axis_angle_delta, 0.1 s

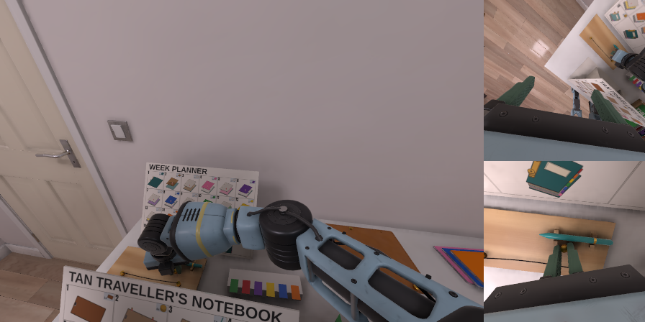R 542 73 22, 14 -1 -99, -14 -99 0, 13. L 451 345 376, 0 0 -100, 0 -100 0, 110. Base. Camera 171 -28 595, 83 -27 -49, -31 -95 0

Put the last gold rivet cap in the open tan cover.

right position: 0.0 0.0 0.0; gripper: 0.0
left position: 0.0 0.0 0.0
base: 0.0 0.0 0.0
